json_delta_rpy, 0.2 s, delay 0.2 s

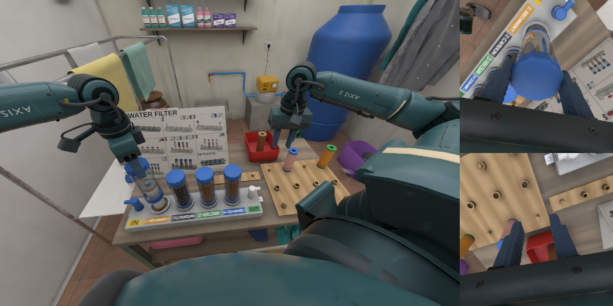R 331 -418 244, 0 1 -100, 57 82 0, 34. L 489 -2 246, 0 0 -100, 100 5 0, 57. Base. Head -35 42. Camera 98 -47 566, 61 -42 -67, -57 -82 0

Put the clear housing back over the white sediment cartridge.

{"left": {"position": {"x": 0.2, "y": 0.0, "z": -12.0}, "grip": 0.43}}
